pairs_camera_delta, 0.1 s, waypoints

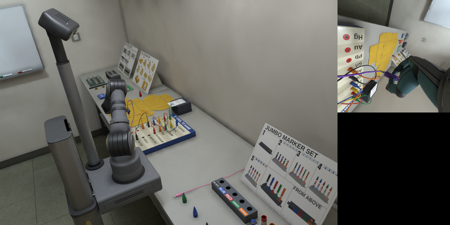R -244 -12 1850, 80 17 58, -53 -25 81, 2, tips 14 28 90, 15 47 92, 6 38 53. Base. Camera 981, -14 -88 -45

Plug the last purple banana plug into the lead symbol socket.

position x=+37 y=+38 z=+35 rotation rx=+1.3 ry=+0.4 rz=+3.8 grip=-2 thumb thumb_x=+2 thumb_y=+15 thumb_z=-8 index index_x=+3 index_y=-14 index_z=-9 middle middle_x=+0 middle_y=+0 middle_z=+0 | base forward=+0 left=-1 turn_left=+0.0
